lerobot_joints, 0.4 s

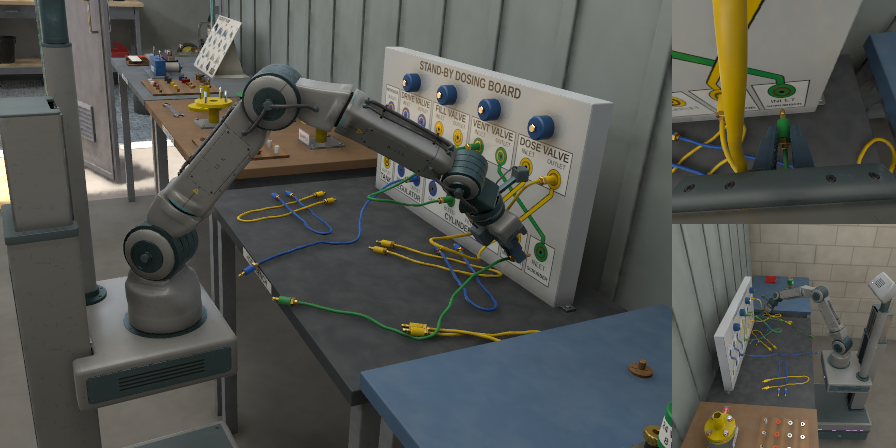R joints 41 31 8 84 31 34 -53, 658 -330 102, 64 -2 -77, -5 -100 -1, 15. Torso joints 330. Base. Camera -189 -1175 604, 44 82 -37, 89 -46 4
{"j1.pos": 40.7, "j2.pos": 30.9, "j3.pos": 7.5, "j4.pos": 84.4, "j5.pos": 30.8, "j6.pos": 34.5, "j7.pos": -53.3, "grip.pos": 13, "t1.pos": 330.2, "forward.pos": 0.0, "left.pos": 0.0, "turn_left.pos": 0.0}

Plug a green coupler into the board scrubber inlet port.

{"j1.pos": 39.5, "j2.pos": 32.0, "j3.pos": 6.8, "j4.pos": 82.3, "j5.pos": 30.0, "j6.pos": 35.2, "j7.pos": -51.8, "grip.pos": 0, "t1.pos": 330.2, "forward.pos": 0.0, "left.pos": 0.0, "turn_left.pos": 0.0}
